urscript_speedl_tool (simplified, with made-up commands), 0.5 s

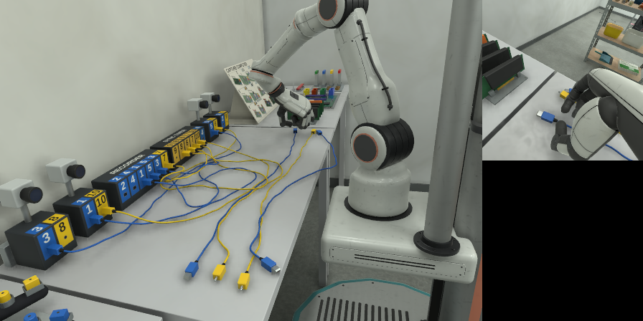R 186 400 1362, -4 92 38, 99 10 -12, 7, tips 24 46 155, 25 88 157, 8 62 105, -14 57 94, -30 55 85. Base. Camera 429, -3 36 93, 100 8 0

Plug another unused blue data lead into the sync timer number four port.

speedl(in_tool([0.012, 0.002, 0.015, 0.00, 0.01, 0.01]), a=5)
rq_move(241)
set_thumb([0.000, 0.000, 0.000])
set_index([0.000, 0.000, 0.000])
set_middle([0.000, 0.000, 0.000])
set_ring([0.000, 0.000, 0.000])
set_little([0.000, 0.000, 0.000])
set_base([0.000, 0.000, 0.000])
